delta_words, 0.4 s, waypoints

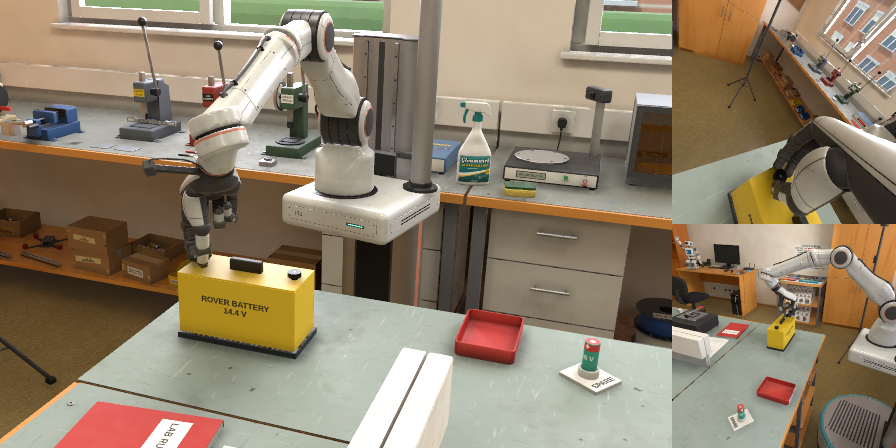R -243 530 1324, 1 100 -1, -31 1 95, 15, tips 21 49 176, 34 84 178, 8 85 177, -14 57 85, -30 57 77. Base. Camera 686, 1 33 94, 100 -2 0

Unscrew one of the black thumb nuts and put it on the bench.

R right 3 away 1 ccw 48 tipleft 1 close 14t501511497i499495498m501495498r500501494l500502496 B500500500
